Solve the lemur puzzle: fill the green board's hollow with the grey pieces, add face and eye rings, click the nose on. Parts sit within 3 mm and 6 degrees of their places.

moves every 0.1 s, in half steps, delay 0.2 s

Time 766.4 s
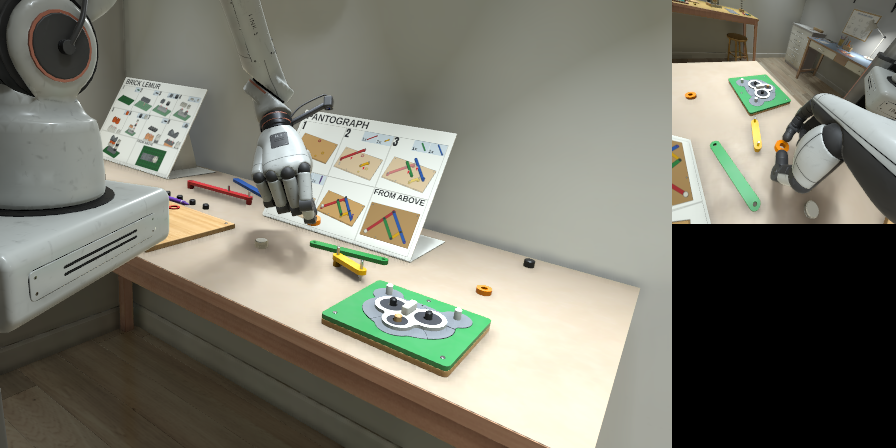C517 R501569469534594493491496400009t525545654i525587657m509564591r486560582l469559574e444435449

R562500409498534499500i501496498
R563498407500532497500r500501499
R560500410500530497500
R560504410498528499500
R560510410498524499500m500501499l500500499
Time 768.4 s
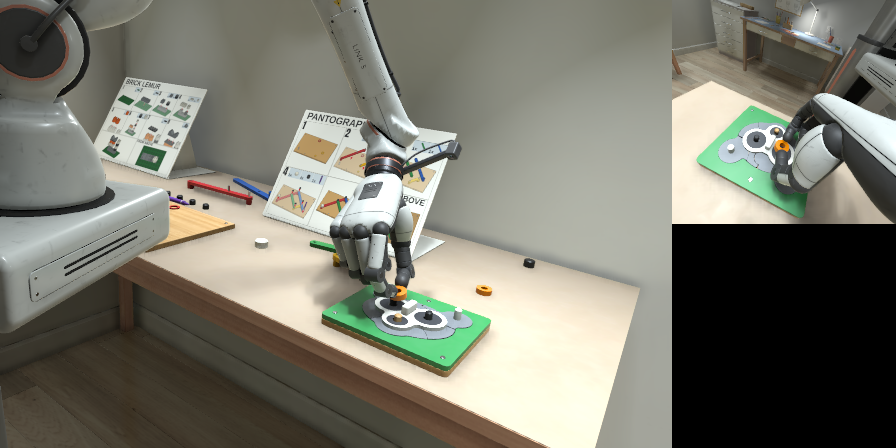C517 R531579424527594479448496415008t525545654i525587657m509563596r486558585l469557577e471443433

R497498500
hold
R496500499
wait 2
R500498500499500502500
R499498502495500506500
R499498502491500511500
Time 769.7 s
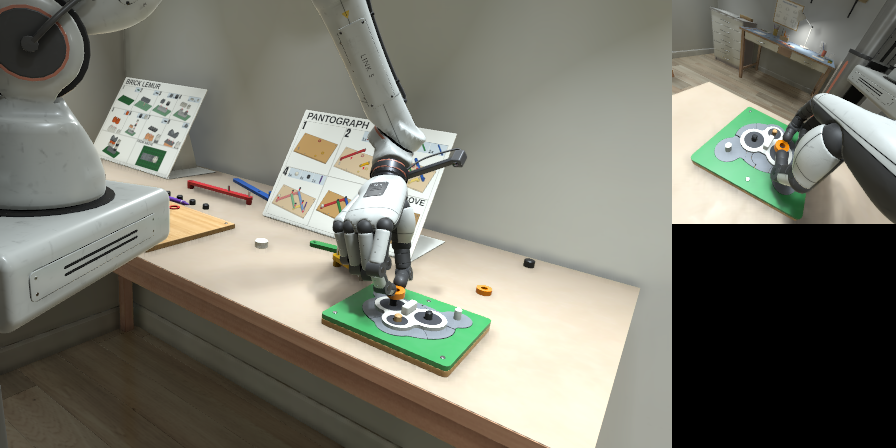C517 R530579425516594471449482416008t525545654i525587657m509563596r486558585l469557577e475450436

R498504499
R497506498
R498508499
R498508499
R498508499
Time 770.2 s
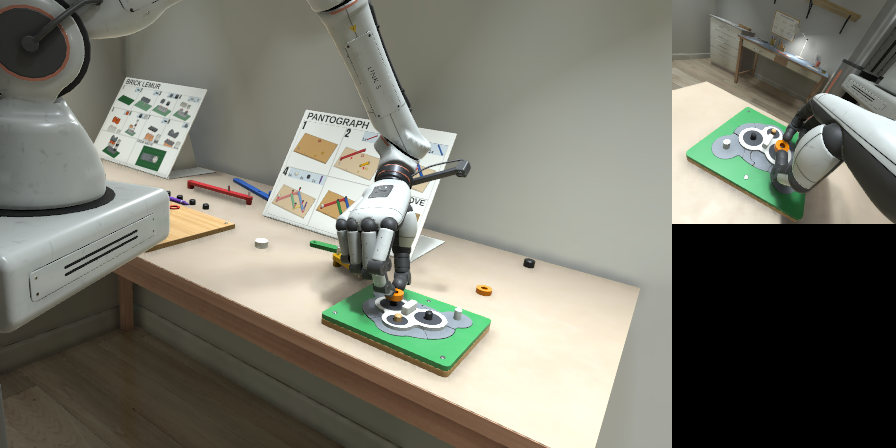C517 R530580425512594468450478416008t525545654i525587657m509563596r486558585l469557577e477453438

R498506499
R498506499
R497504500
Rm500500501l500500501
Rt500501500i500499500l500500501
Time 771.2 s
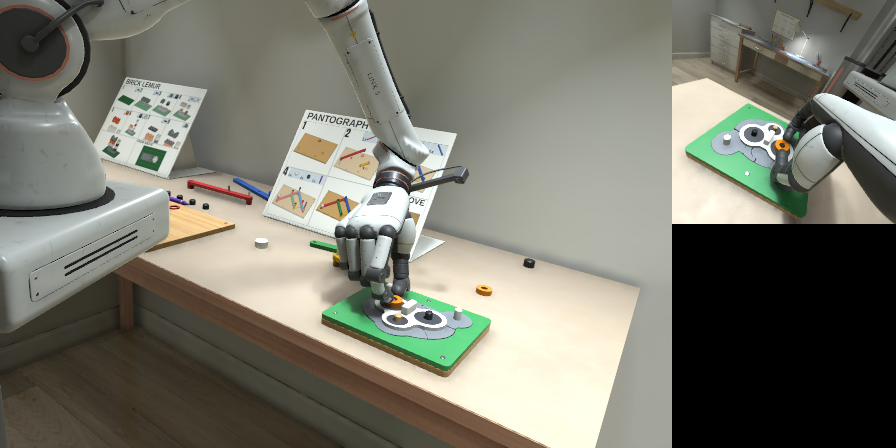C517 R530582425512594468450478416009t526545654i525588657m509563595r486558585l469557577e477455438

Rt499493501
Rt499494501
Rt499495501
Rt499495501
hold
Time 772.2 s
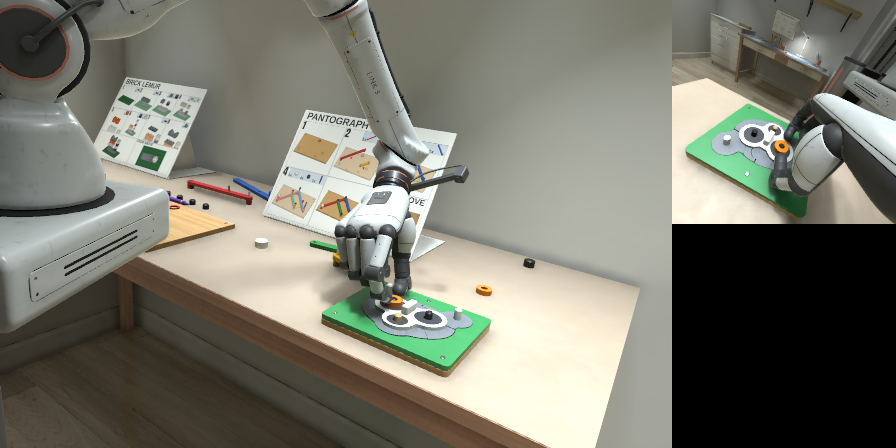C517 R530582425512594468450478416018t525538654i524593657m509563595r486558586l469557577e477454438

R498496499t499499501
R500486497
R504464501501500498500t500500501
R514446508502498497500t500500499i500503500m500499505r500500503l500500502
R537446524502488494500t500498499i500505499m500499507l501498504
R560460540502478494500m500500507r500500503l501498504
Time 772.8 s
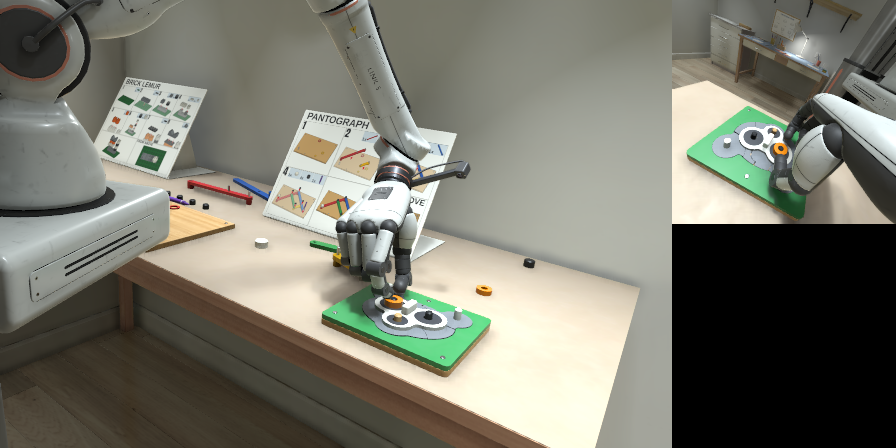C517 R531577425513594469450479416019t524537656i524593657m509563596r486558586l469557577e475450437

R574474548505474494500m500500505r500500503l501498504
R578484549506472492500r500500503l500500503
R578494549506472492500r500500503
R577500551506472492500r500499502l500501502
R577504551507474491500r500499502
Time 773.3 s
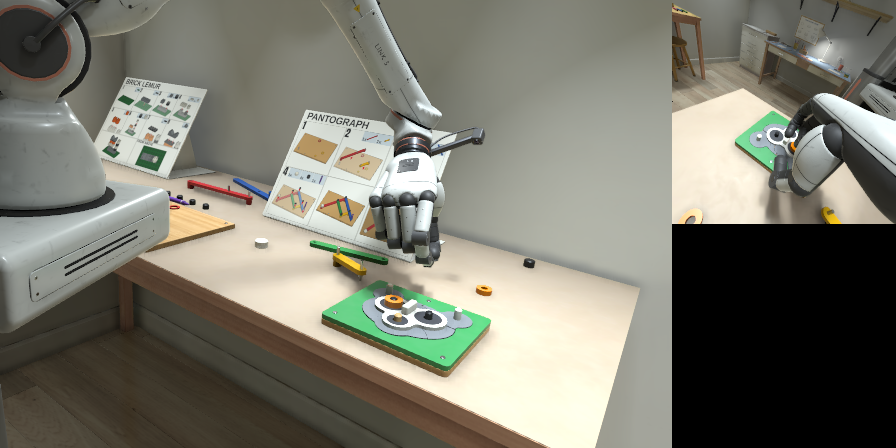C517 R550569437524594477468485406023t524535654i524597656m509562605r486558591l470555583e475452439

R577510548510474490500m500500501
R574522545510476490500
R569532544509478492500
R550544534508482493500
R531548519505488497500
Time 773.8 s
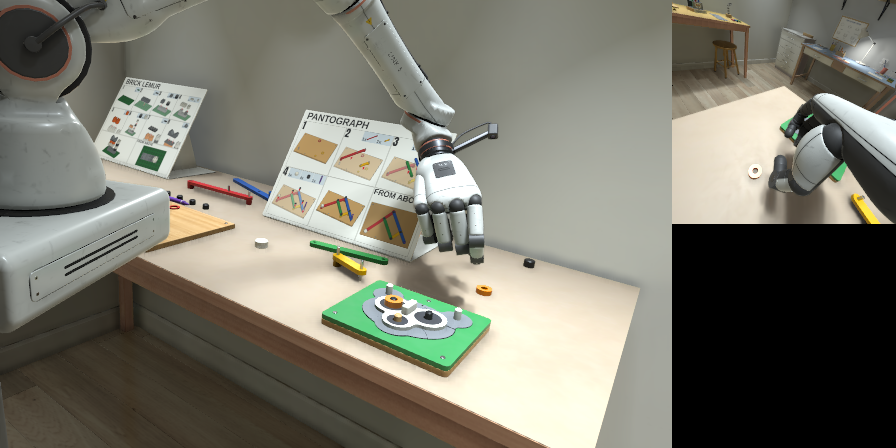C517 R573574452534594491491493401023t524535655i524597656m509562606r486557594l469556585e479462442

R514536508502492497500
R503522502
hold
hold
R498498499
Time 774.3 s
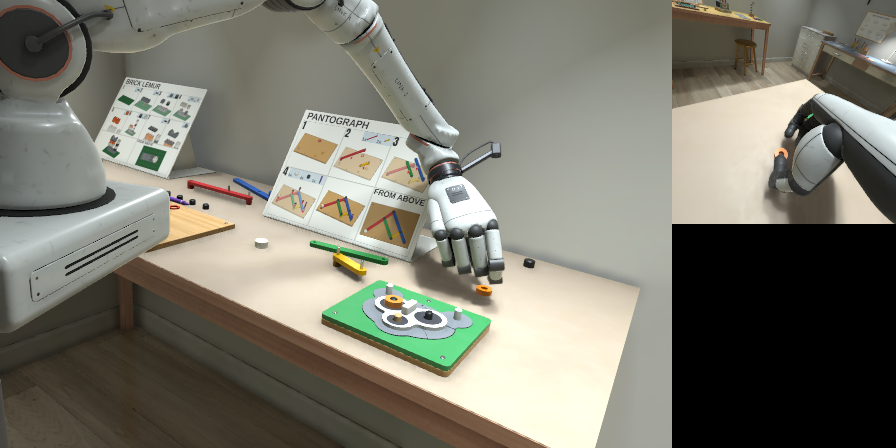C517 R578582455536593495497495400023t524535655i524597656m509562606r486557594l469556585e481468444

hold
hold
hold
R498502499
R498508499
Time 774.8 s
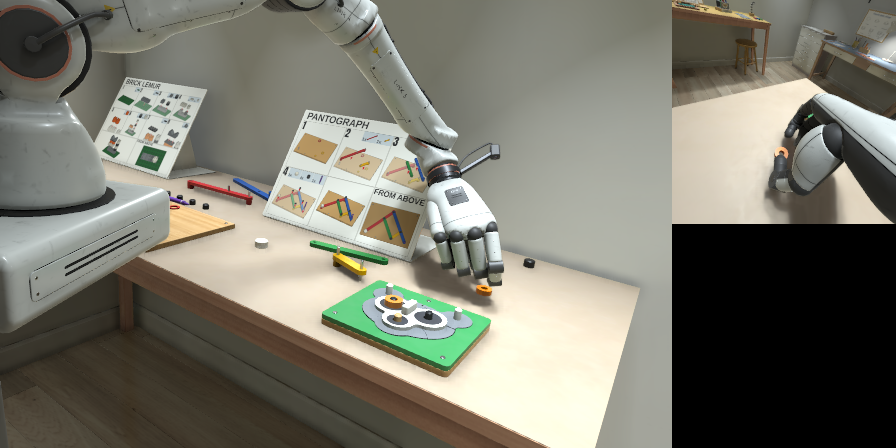C517 R578582455536593495497496400023t524535655i524597656m509562606r486557594l469556585e481468444

R497518498
R497522498t500504500i500498500
R498522499502500501500t500502500i500499500
R498516499t500504499i500497499m500500497r500500497l501500498
R497510498t500503500i500497500m499500500r500500501l501500500
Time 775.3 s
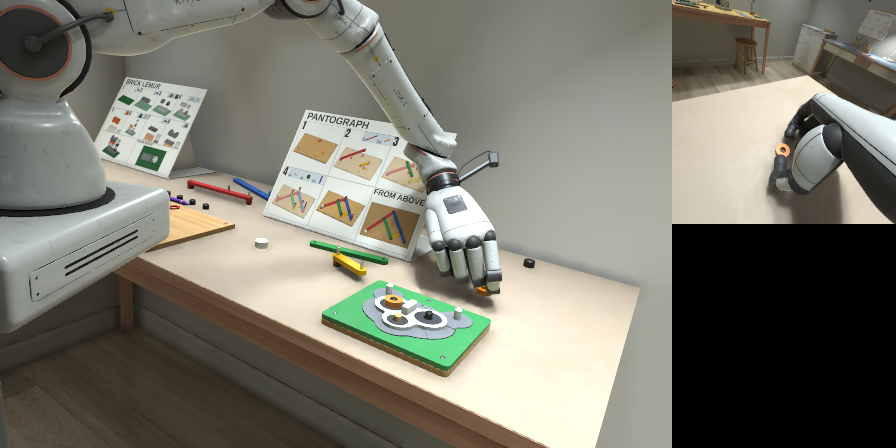C517 R578588455536593495497496400020t524537654i524596656m509562606r486557593l469556585e483471444

R497506498t500501500i500499500m500500499r499500500l501500500
Ri500499501m500500501r500500502l500500501
Rr500500501
Rt500501500i500497499m500500497r500500497l500500497
Rt500502500i500496499m500500495r500500496
Rt500503500r500500496l501501496
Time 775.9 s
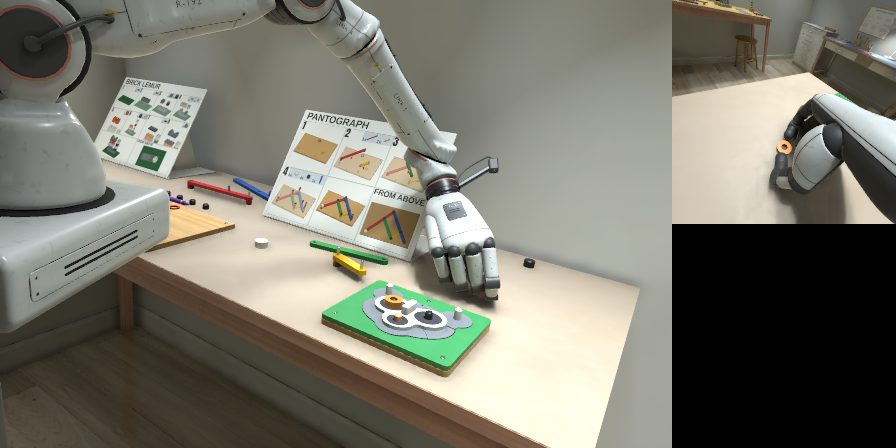C517 R578589455536593496497496400016t524540654i524593656m509561604r486557593l470556584e483472444

Ri500498500m500500495r500500496l501501496
Rt500502500i500498500m500500496r500500496
Rt500502500m500500496r500501496l500501497
Rt500502500i500498500m500500496r500501496l500501497
Rt500502500i500498500m500501496l500501497
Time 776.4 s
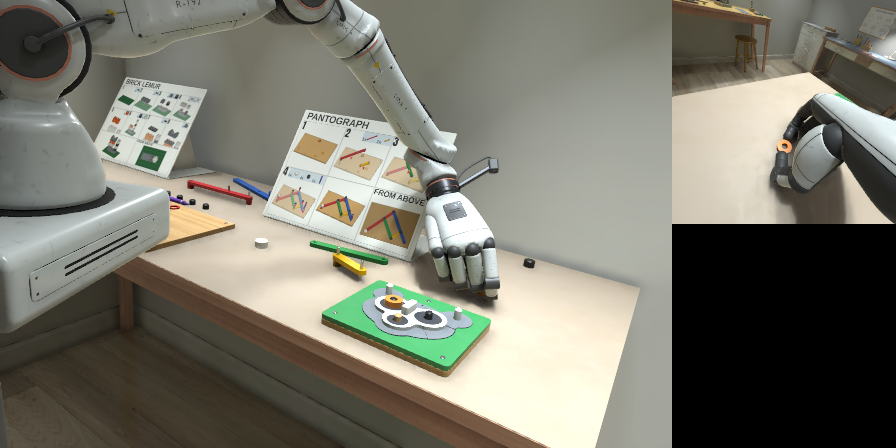C517 R578589455536593496497496400011t525543654i525589656m509562595r486558586l470557577e483472444

Rt500503500i500497500r500501497l500501497
Rm500501498r499502498
Rt500503500m500501499
Ri501497499
Rt500504499r500501499
R498496499
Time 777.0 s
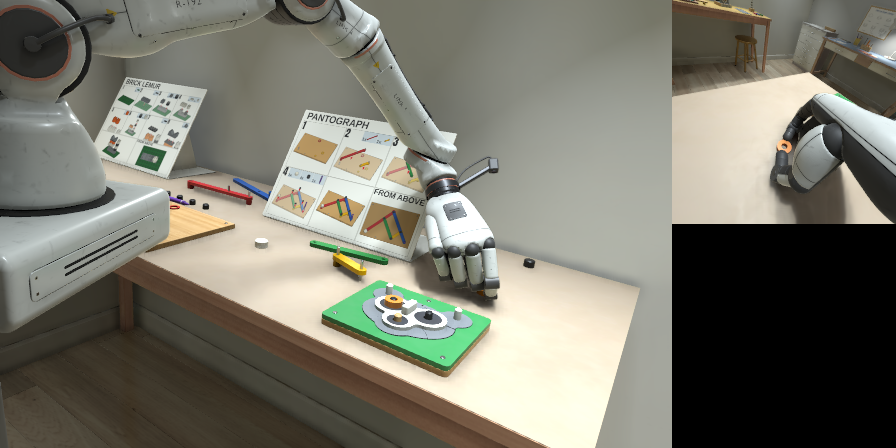C517 R578589455536593496497496400010t525544654i525588656m509563591r486559582l469559574e483472444

R498490499
R497472498t500503500i500497499
R495446496t500502500i500498499m500500502r500500502l501499502
R485428483500498497500m500499503r500499503l501499503
R468424462500494500500m500499504r500499503
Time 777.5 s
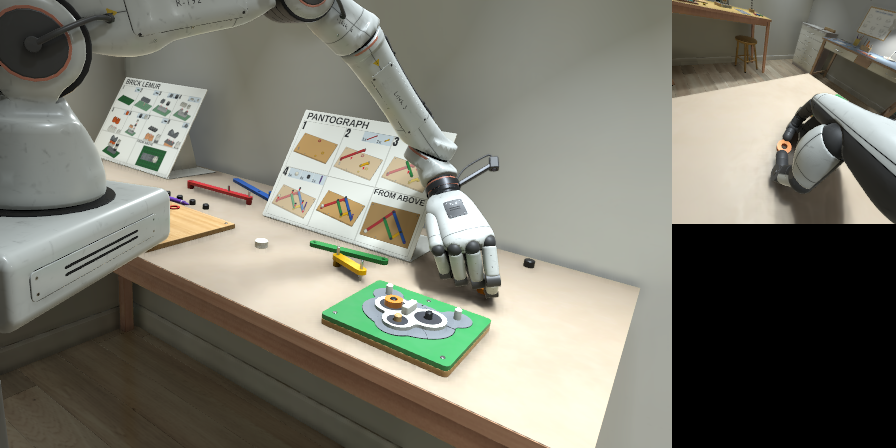C517 R578585455536593495497496400010t524545655i525588656m509563591r486560581l469559574e482468443

R452434444
R444454433
R437476425l501500501
R434488422t500503499i500497499
R431496420t501504499m500500499r500500499l500500499
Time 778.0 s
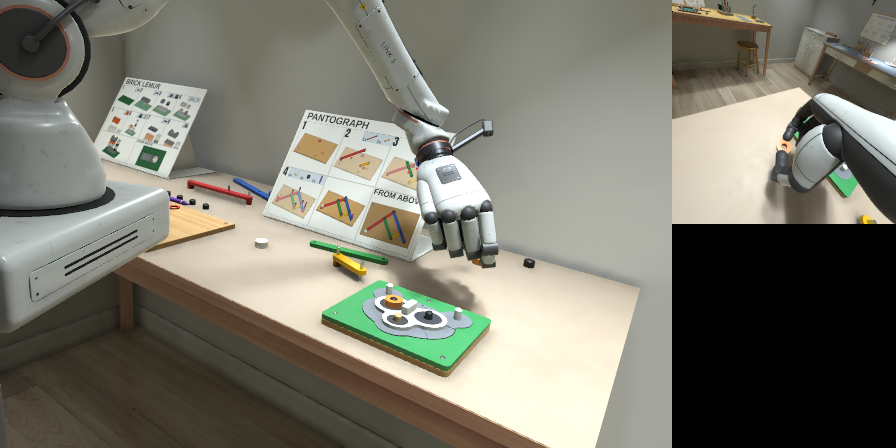C517 R565570440536593497501497400009t524544655i525588656m509562596r486559585l470558577e472445434

R431500420499500502500i501496499m500501498r500501498
R433508424m500501497r500501497l500501498
R436518426498506499500t501504498
R450530443498508499500m500500498l501501499
R472538471499506502500
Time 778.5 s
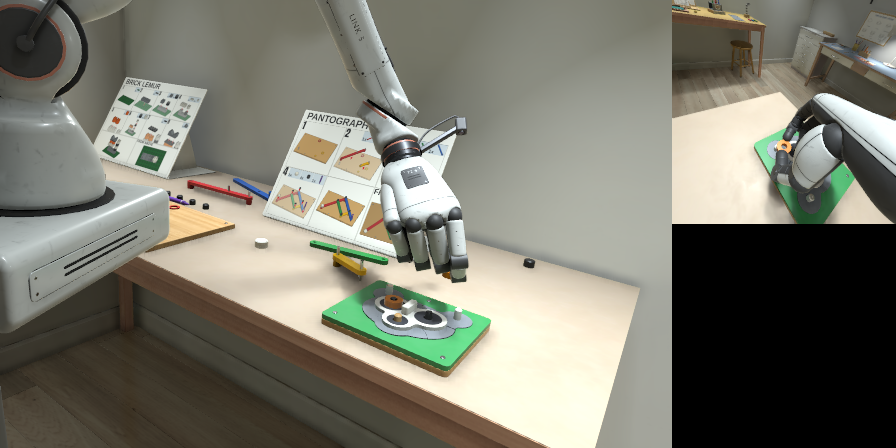C517 R547571419537593497500497400009t525545655i525588657m509563593r486560582l469558575e465433425

R491534493
R498520499t500503499i500497499
R500508500m500500501
Rt500502499i500498499m500500502r500500501l500499501
Rm500499503r500499502l500499502
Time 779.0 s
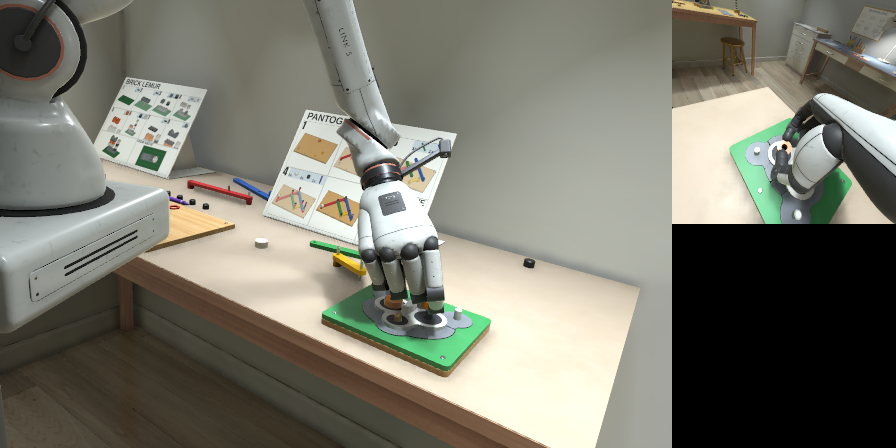C517 R544579415536593495498496400008t525545654i525587657m509563592r486560582l470559575e468436425

Rm500499503r500499503
Rl501499502
hold
hold
hold
R498498499503500500500
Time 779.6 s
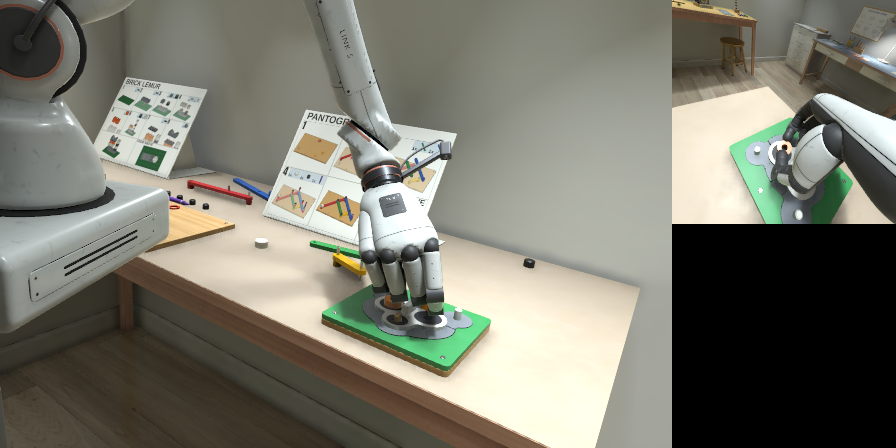C517 R544579415536593495497496400008t525545654i525587656m509562596r486559585l470557577e468436425

R497498498510500497500
R498500496514500496500
R498500496517500495500
R498498496517500495500
R497496498515500497500
R495500496511500499500
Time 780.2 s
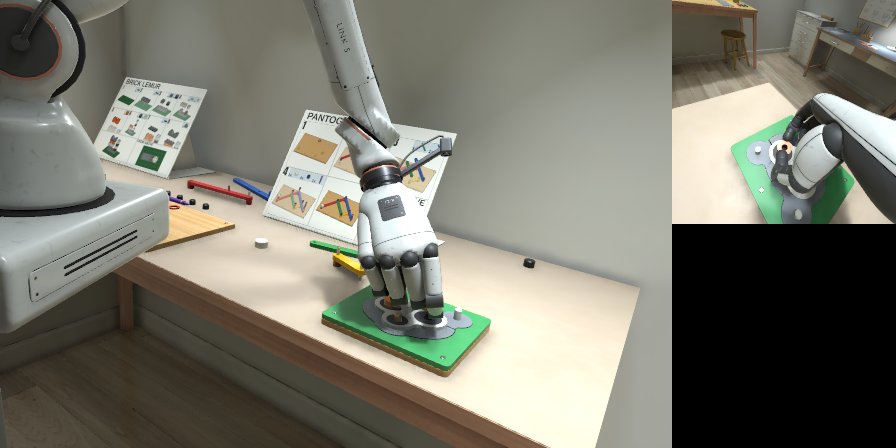C517 R544579415539592505498507400008t525545654i525587656m509562596r486559585l470557577e466433421

R498502499
R498506499
R499508502
R497508500
R498508499
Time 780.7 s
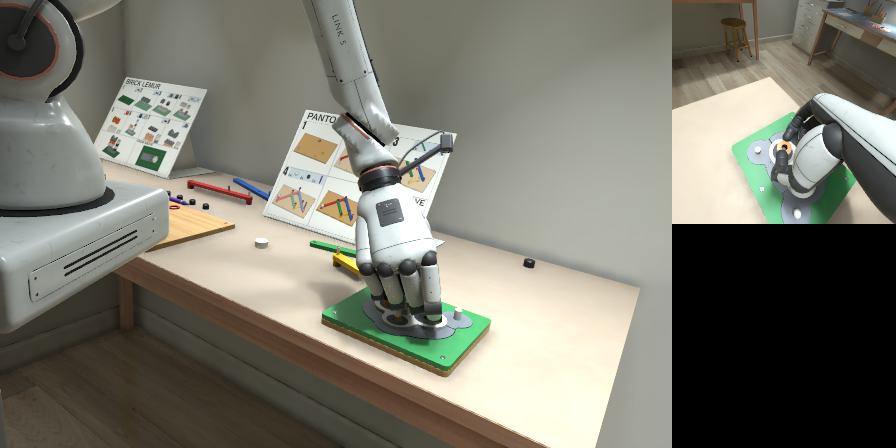C517 R544580415540591511498513401008t525545654i525587656m509562596r486559585l470557577e466432420

R498508499
R500508500
hold
R497502500
R497498500501500498500t500501500i500499500
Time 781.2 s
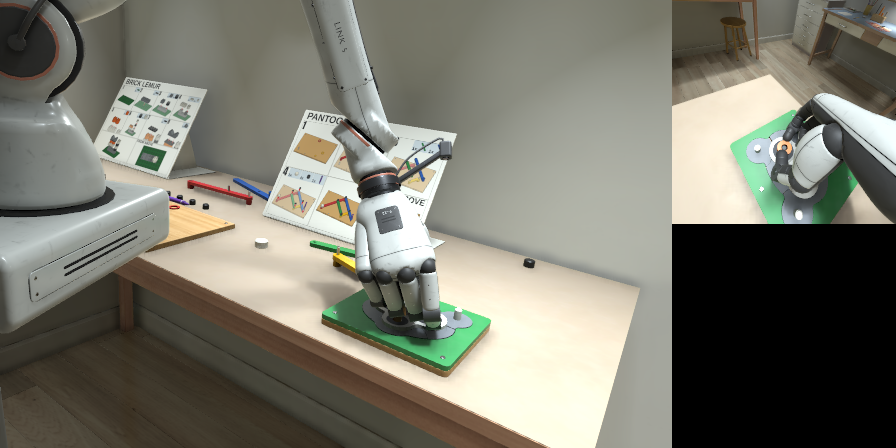C517 R544582415540591511498513401008t525545654i525587656m509562596r486559585l470557577e468434420

Rt499500500i500499500
Rt500499500i500501500
Rt500498500i500502500
Rt501497500i500503500
Rt500496500i499505500m500500503r500499502l500499502
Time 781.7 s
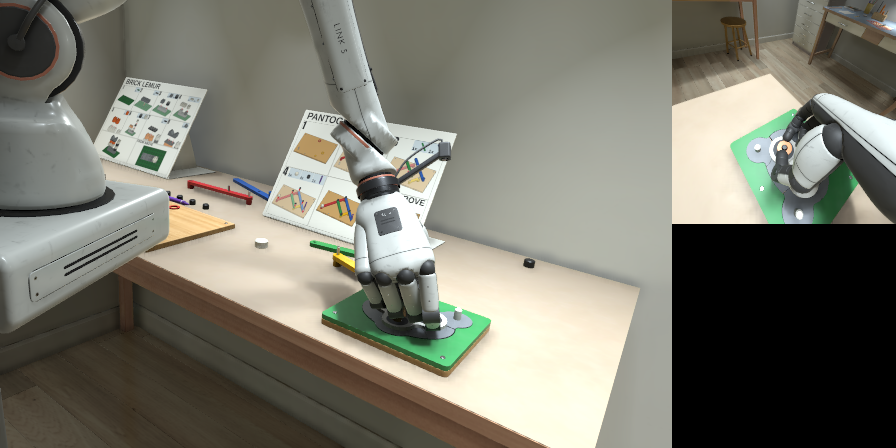C517 R544582415541591511498514401009t524544655i525588656m509562596r486559585l470557577e467433420

Rm500500506r500500503
Rm500500507r500500503l500500504
Rm500500505r500500503l500501504
Rm500500503r499500503l501500502
Rm500500502r499500503l501500502
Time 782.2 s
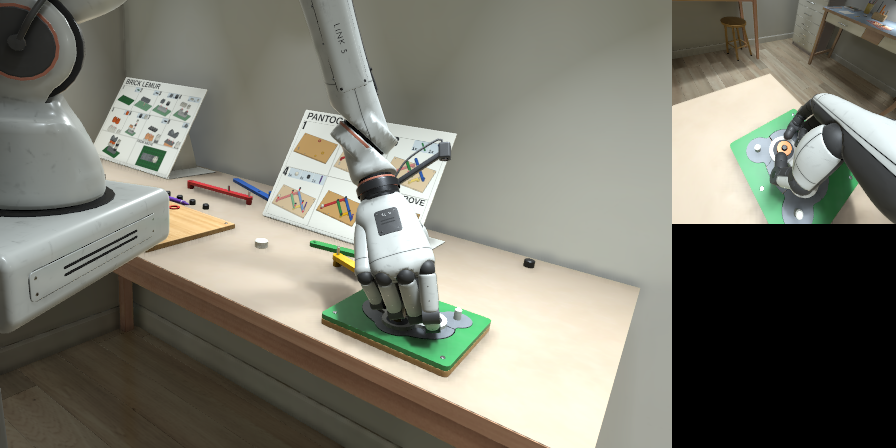C517 R544582415541591511498514401016t524540655i524593657m509562603r486558589l469556582e467433420

Rr500500503
Rm500500501r500499502l500499502
hold
Rr500499501
R498496499
R498490499l501500500
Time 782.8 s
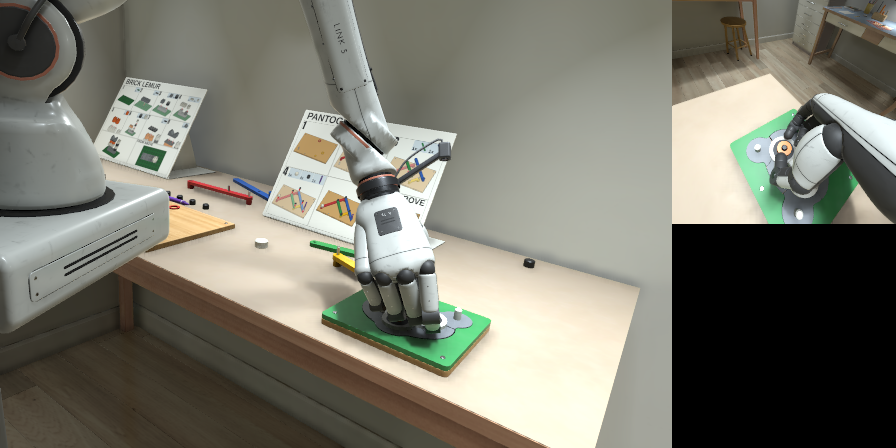C517 R544582415541591511498514401016t524540655i524593657m509562605r486557594l469555585e467433420

R502474504
R510452510500498497500
R526444528498490496500t500498500i500502500
R544456550497478500500
R561470565496472505500
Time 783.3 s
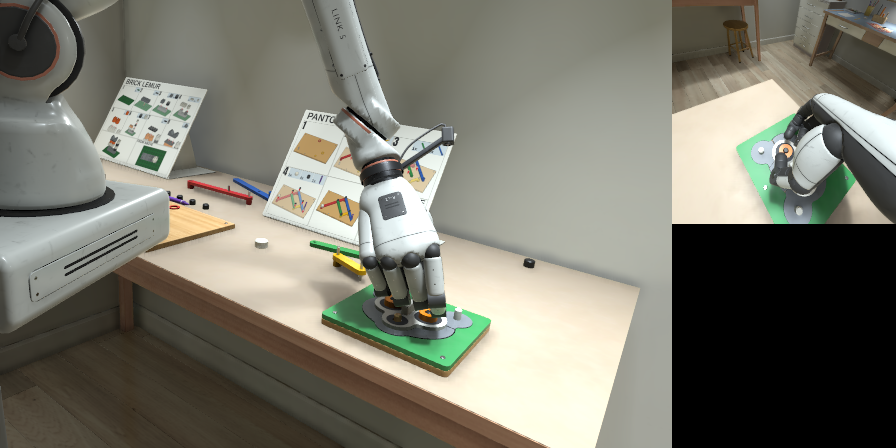C517 R547574418542590512501513401017t524540655i524594657m509562605r486557594l470555585e463429419

R565482569495468506500
R564490571492466507500
R564492571493466505500
R566494572495466506500
R566496572496466505500
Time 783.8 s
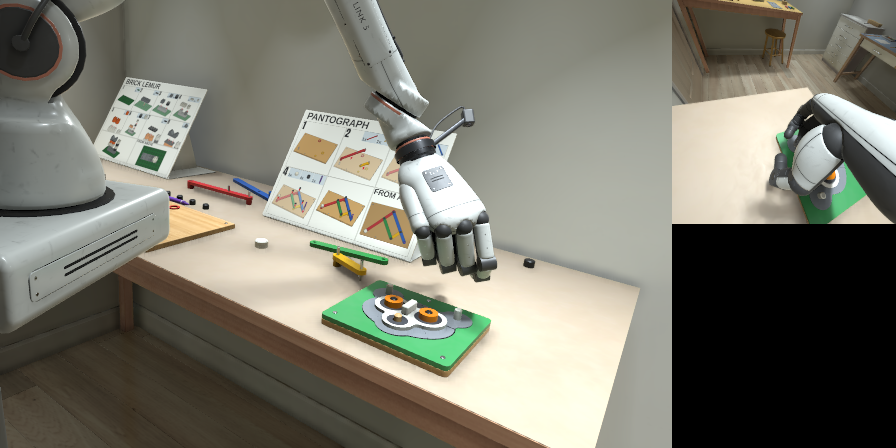C517 R564569437531593518530508405019t524538655i524595657m509562605r486557594l470555585e467434424

R564498571495464503500
R564498571495464503500
R564498568496464502500
R562496567496466502500
R561496565494466501500
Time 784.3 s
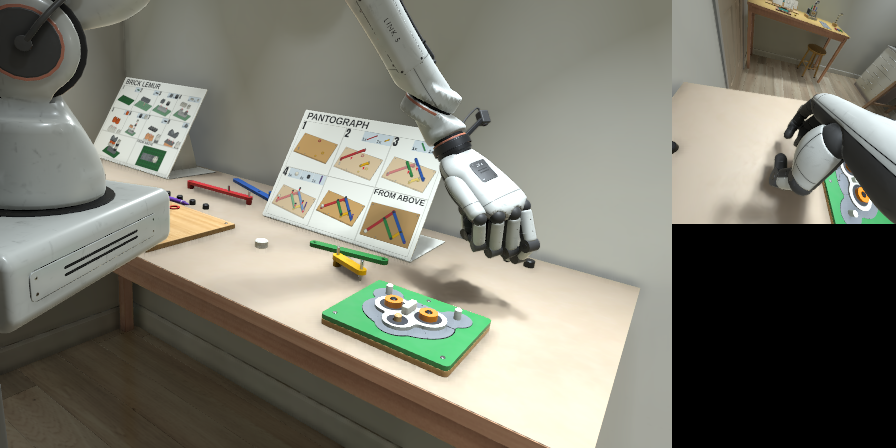C517 R581569457519596520559506419019t524538655i524595657m509562605r486557594l470555585e474444429

R562496567496464499500
R559500564496464499500
R557500563497466498500
R559502564498466499500
R556504562500466497500
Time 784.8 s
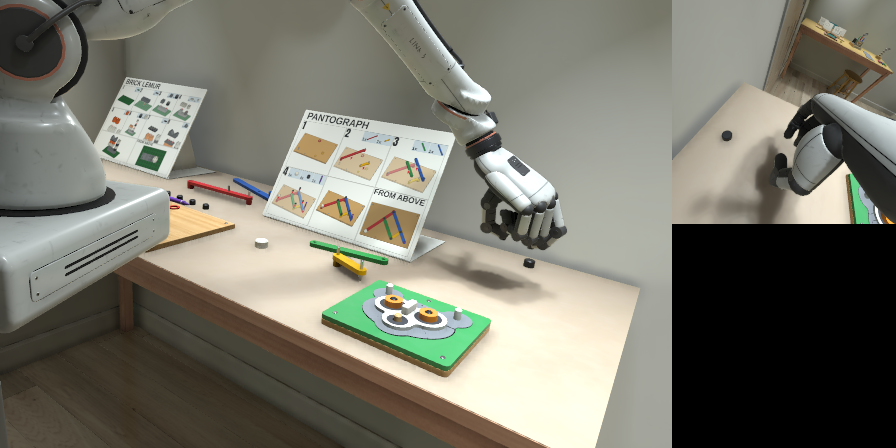C517 R599569477509598519583503445019t524538655i524595657m509562605r486557594l470555585e482458434

R555512559499464494500
R554520560502466491500
R546532554503470490500
R533542542501474488500
R520540523500482490500
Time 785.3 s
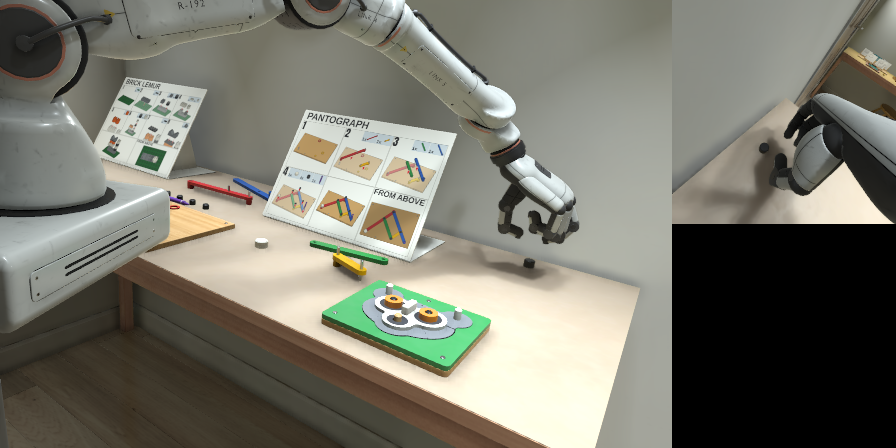C517 R612576493506598520596499474019t524538655i524595657m509562605r486557594l470555585e489478438

R508526509501490493500
R502512501
hold
R497500498501500498500
hold
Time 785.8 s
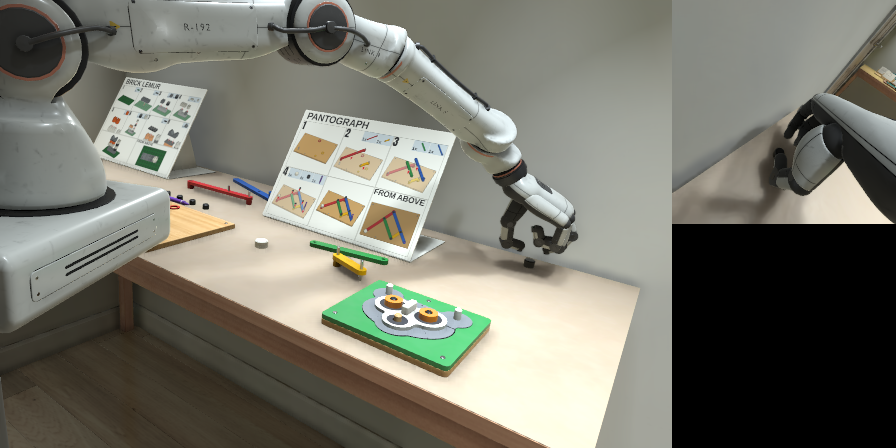C517 R615581496508598520598496480019t524538655i524595657m509562605r486557594l470555585e490486438

R498498499
hold
hold
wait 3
R497496498
hold
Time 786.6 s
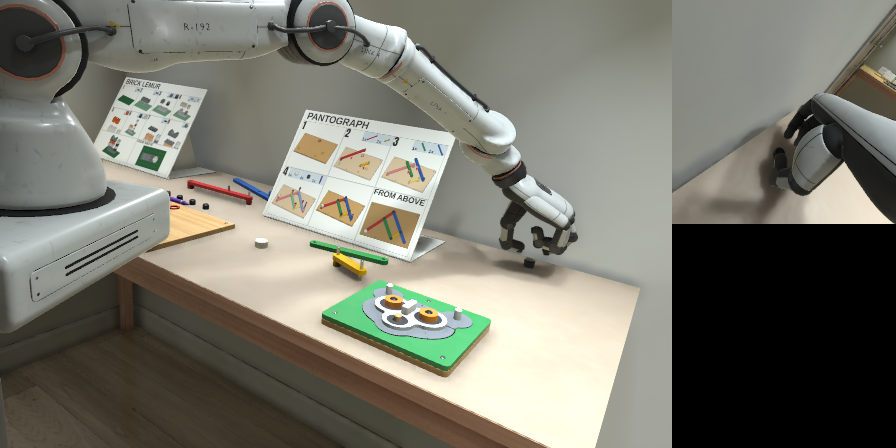C517 R615581496509598520598495480019t524538655i524595657m509562605r486557594l470555585e490485438

hold
R498496499
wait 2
R500502497
R500508497
R500516497
R498522499t500504500i500497500
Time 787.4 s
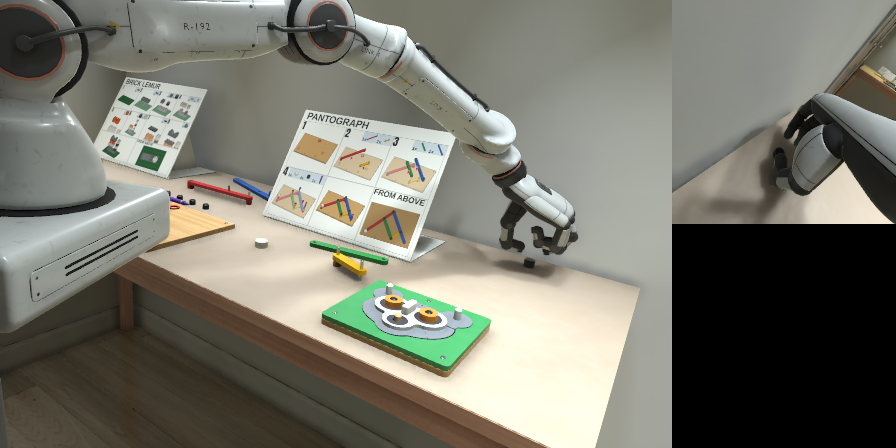C517 R615582495509598520598495480019t524538655i524595657m509562605r486557594l470555585e491486438

R498522499t500503499i500498499
R498516499t500505498i500496498m500500498r500500497l500501498
R497510498t500499500i500499500m500500501r500501500l501500500
R497506498t500502500i500496500m500500499r500500499l500500499
Rt500504499i501494498m500500496r500500496l500500496
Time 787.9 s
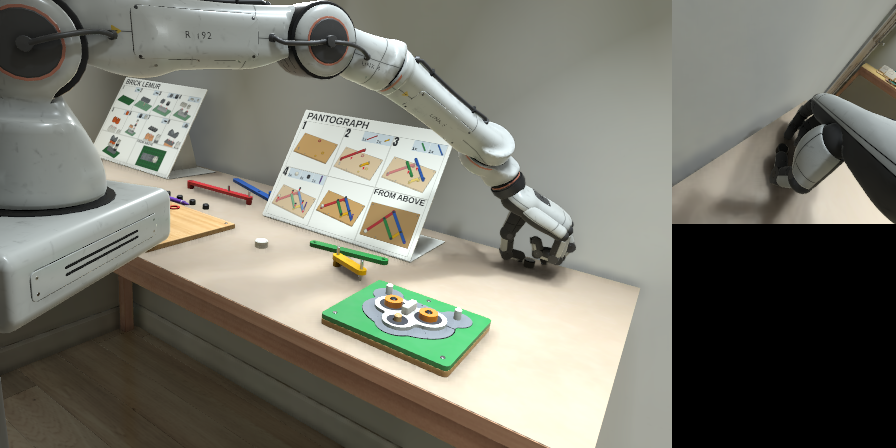C517 R615588495509598520598495480013t524542653i524592656m509562604r486557592l470556584e491490438

Rt500500501i500499501m500500501r500500501l500500501
Rt500500501i500499500m500500502r500500502l501500501
Ri500500501m500500503r500500503l501500503
Rt500504500i500496500
Rt500505500i500496501l500500501
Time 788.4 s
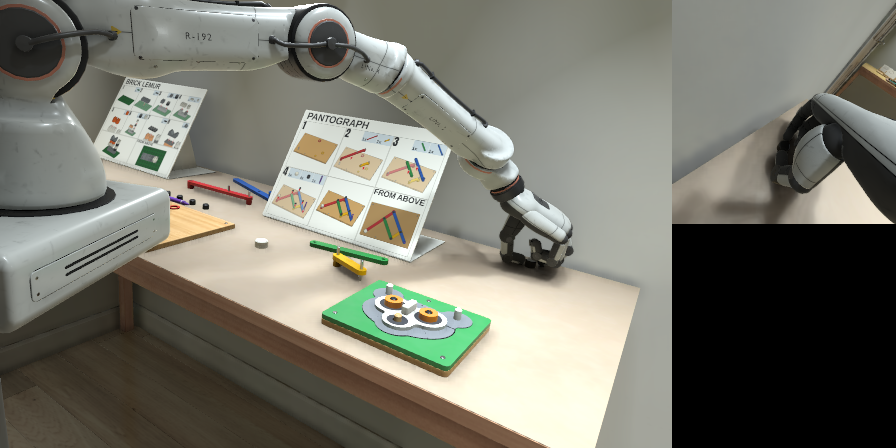C517 R615588495509598520598495480011t524543654i525589656m509561604r486557593l470556584e491491438

Ri500496500
Rt500500499i500499499
Rt501503498i501495497m500501497r500500497l500500497
Rt501507497i501492496m500500495r500500496l501500496
Rt501508497r500500496l501501496
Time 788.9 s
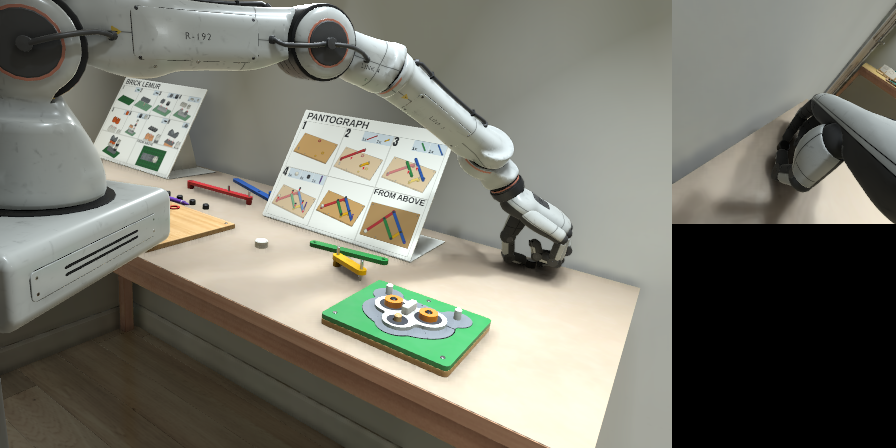C517 R615588495509598520598495480007t524546654i525587657m509561605r486557593l470556585e491491438

Rt501509497i501492497m500500495r500500496l501501496
Rm500500496r500500496
Rm500500496r500501496l501501497
Rm500500496r500501496l500501497
R498496499m500500496r500501496l500501497
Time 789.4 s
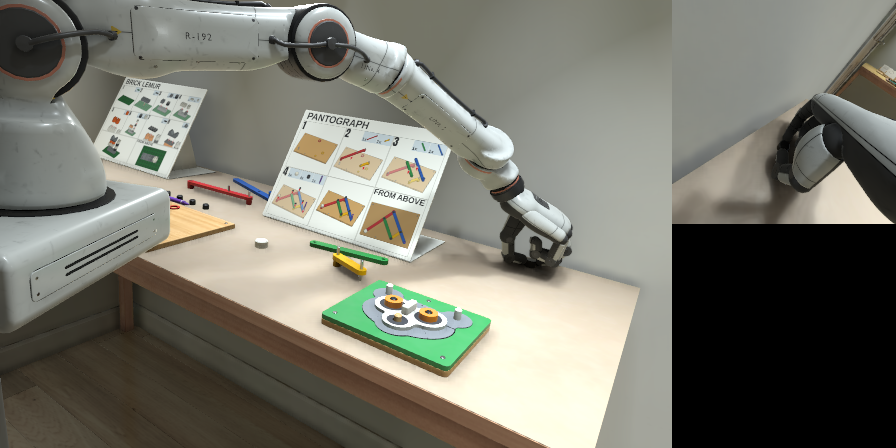C517 R615588495509598520598495480005t524547654i525585656m509561596r486557586l470557578e491491438

R498490499m500500496r499501496l500501497
R497480498m500501497l500501497
R495454493502506501500m500501497r499502498
R490432484503514502500
R473424463500522503500m500502499r500502499l500501499
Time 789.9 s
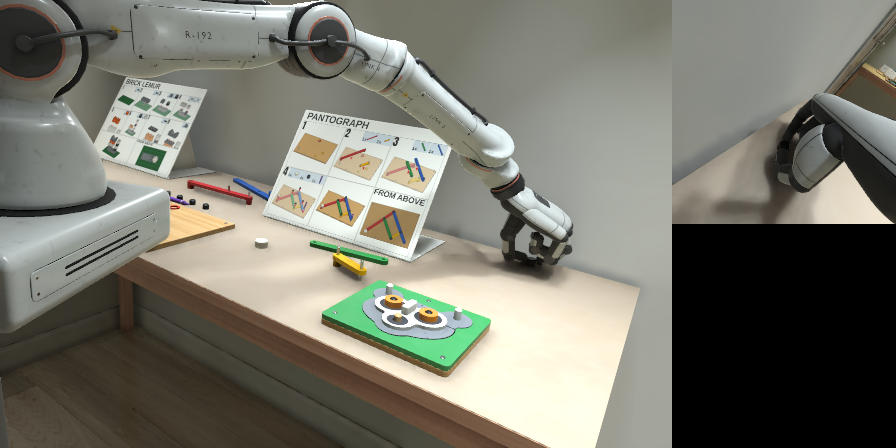C517 R615586495509598520598495480005t524547654i525585656m509562591r486558581l469559573e491487438

R455434441498528503500
R439448429498532503500
R428468423499532502500
R422482421497530500500
R420490424496528502500
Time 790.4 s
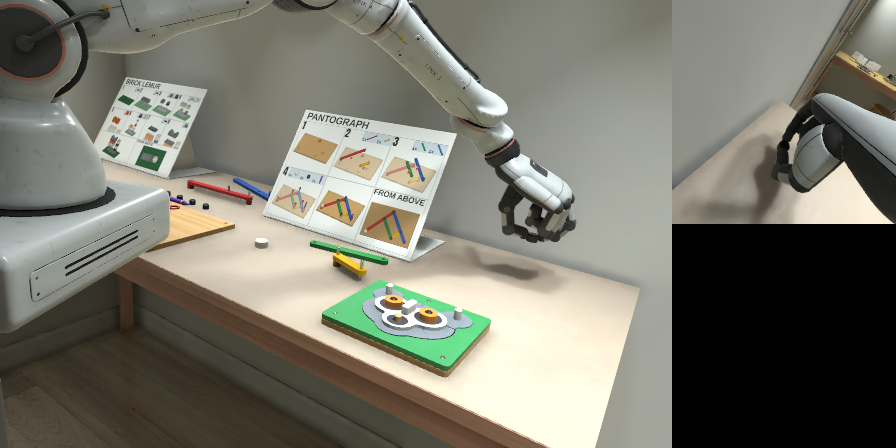C517 R602569479513597518589496454006t524547654i525585656m509564589r486560580l469560572e483460435

R418498426496524502500
R415500423497522500500
R415500423499520502500
R415500423499518502500
R418502423498516503500
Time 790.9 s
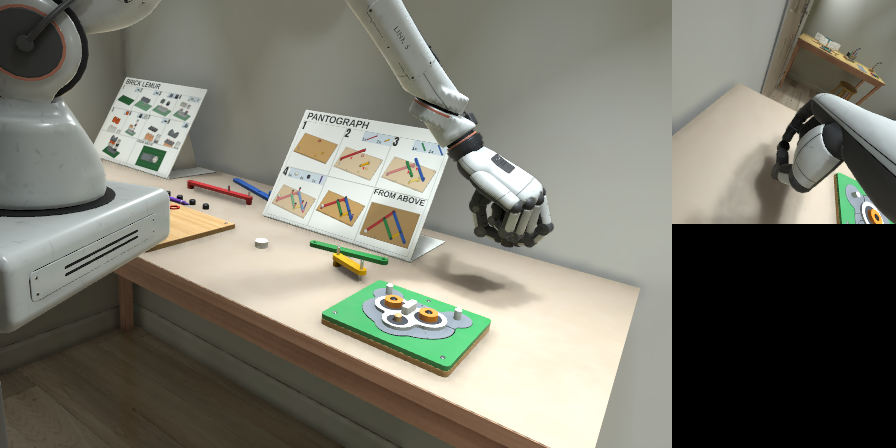C517 R583568461518597514578495437006t524547654i525585656m509564589r486560580l469560572e472442429

R418502423498516503500
R418500426499514502500
R417502424499512502500
R417502422499514502500
R420502424499514502500
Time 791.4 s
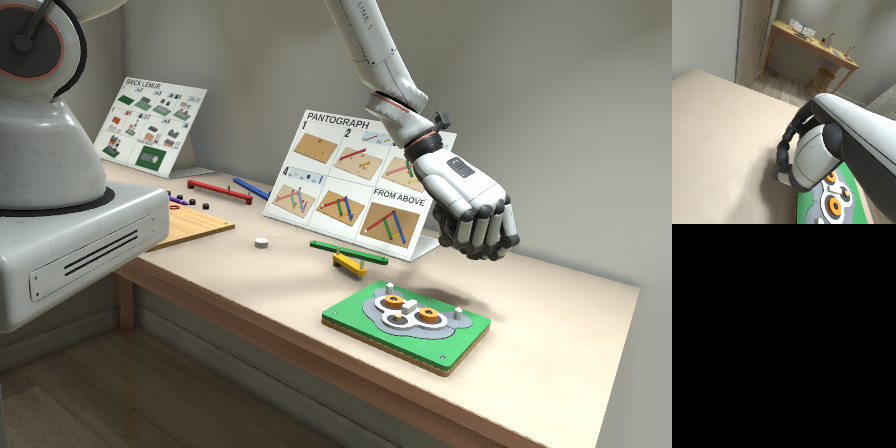C517 R562568440520597512568495427006t524547654i525585656m509564589r486560580l469560572e462430422

R418504423499516502500
R420508424500518500500
R421516425500522500500
R429524432499524502500
R455534454498518503500
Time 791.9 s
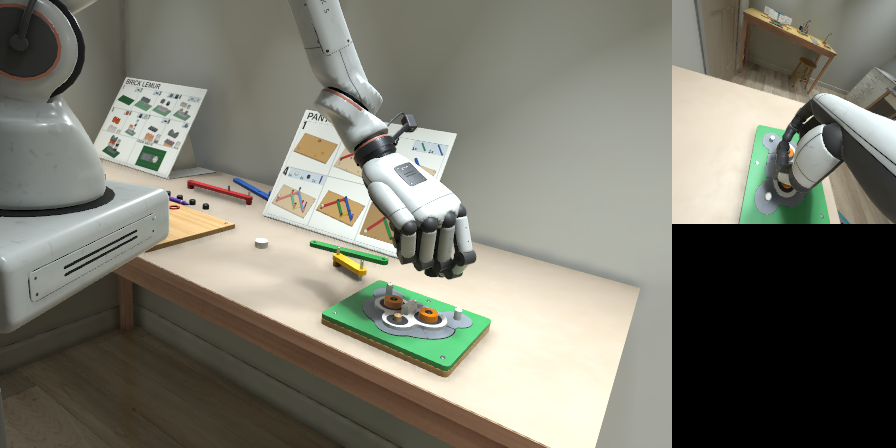C517 R538570418523597509555495417006t524547654i525585656m509564589r486560580l469560572e454423415

R479538478496508505500
R492530494
R498514499
R497504500
hold
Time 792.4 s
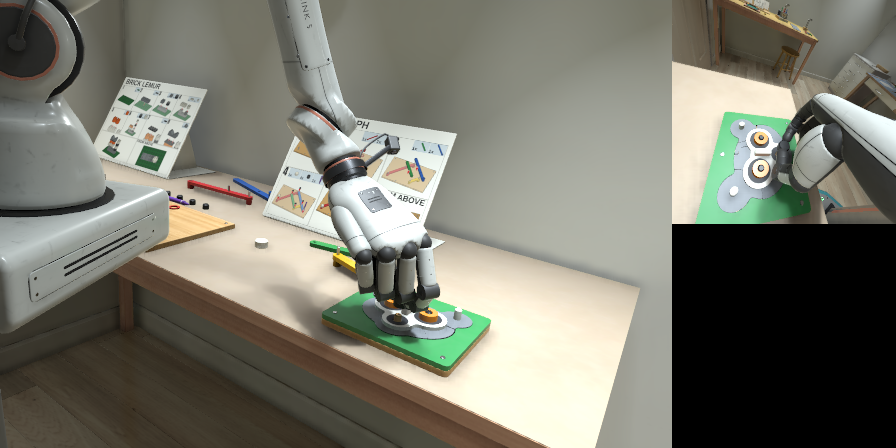C517 R532578411522597506548494412006t524547654i525585656m509564589r486560580l469560572e458426416

hold
R500500500
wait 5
R499500502
hold
hold
